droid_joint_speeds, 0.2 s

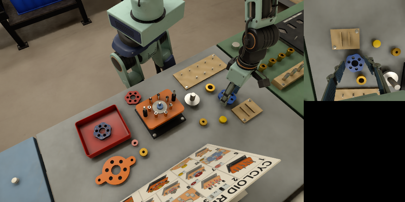R joints -17 41 -23 113 30 32 -25, 481 -13 39, 1 0 -100, -3 -100 0, 69. Torso joints 422. Base. Camera 566 -515 682, -39 36 -85, 73 69 -4

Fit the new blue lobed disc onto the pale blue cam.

[-0.13, -0.35, -0.22, 0.09, -0.18, 0.26, 0.19, 0.57, 0.000, 0.000, 0.000, 0.00]
